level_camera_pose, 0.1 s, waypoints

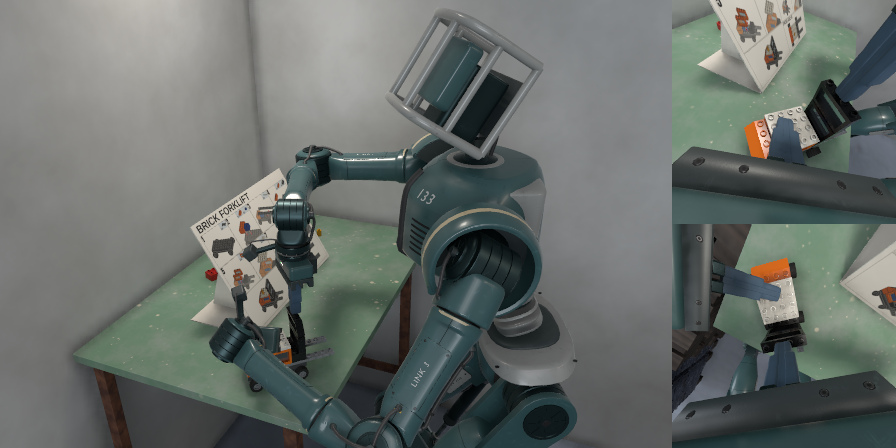R -101 649 978, -2 100 -2, -37 1 93, 0. L -168 701 947, 12 57 81, 99 0 -14, 0. Base. Camera 802, -1 43 90, 100 3 0
R475662495498600498463501593000 L458675487512557581599500486000 B500500500

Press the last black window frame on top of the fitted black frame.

R475665495497600498464500593000 L458676487511558581599500486000
